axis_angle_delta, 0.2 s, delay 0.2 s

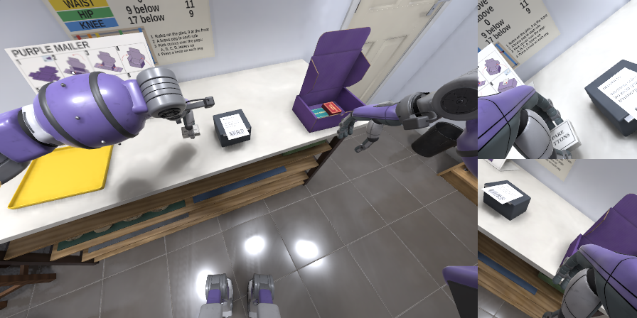R 457 -319 142, -8 -3 -100, 94 34 -9, 44, tips 15 17 124, 21 76 126, 4 76 125, -13 77 122. L 525 156 120, 0 -1 -100, -96 -29 0, 35, tips 15 -21 124, 23 -71 126, 6 -71 125, -10 -43 56. Base. Head 0 56. Camera 159 1 491, 56 0 -83, 0 -100 0

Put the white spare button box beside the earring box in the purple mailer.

right position: 0.1 -0.1 -0.1; rotation: 0.93 0.36 0.06 0.1; gripper: 4.5; thumb: 0.0 0.1 0.1; index: 0.0 0.0 0.0; middle: 0.0 0.0 0.0
left position: 0.0 -0.1 0.0; rotation: 0.84 0.26 0.48 0.1; gripper: 2.0; thumb: 0.1 -1.1 -0.2; index: -0.1 0.6 -0.1; middle: 0.0 0.6 -0.1; ring: 0.0 0.0 0.0
base: 0.6 -2.8 0.0
